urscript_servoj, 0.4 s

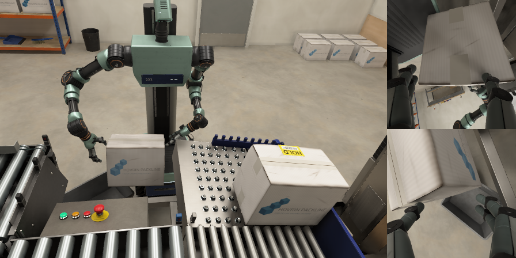R joints -27 56 108 74 -78 29, 278 -362 525, -14 37 -92, 93 -28 -26, 98, tips 0 -61 145, 12 54 147, -12 54 146. L joints -41 -4 118 -130 82 -38, 193 39 516, 4 -79 -61, 89 -25 38, 126, tips 0 69 148, 12 -74 147, -12 -74 147. Torso joints 470. Camera 1452 -63 1613, -77 15 -62, 14 99 7
servoj([-0.4647, 0.9786, 1.8824, 1.2933, -1.3554, 0.4991]) # right
rq_move(57) # right
set_thumb([0.000, -0.061, 0.145]) # right
set_index([0.012, 0.054, 0.147]) # right
set_middle([-0.012, 0.054, 0.146]) # right
servoj([-0.7144, -0.0653, 2.0610, -2.2620, 1.4236, -0.6699]) # left
rq_move(1) # left
set_thumb([0.000, 0.069, 0.148]) # left
set_index([0.012, -0.074, 0.147]) # left
set_middle([-0.012, -0.074, 0.147]) # left
set_torso([0.470])

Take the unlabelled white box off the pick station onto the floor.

servoj([-0.4953, 1.0964, 2.0050, 1.3716, -1.3502, 0.7236]) # right
rq_move(49) # right
set_thumb([0.000, -0.065, 0.144]) # right
set_middle([-0.012, 0.054, 0.147]) # right
servoj([-0.6966, -0.1142, 2.1042, -2.3307, 1.5899, -0.6046]) # left
rq_move(23) # left
set_thumb([0.000, 0.068, 0.148]) # left
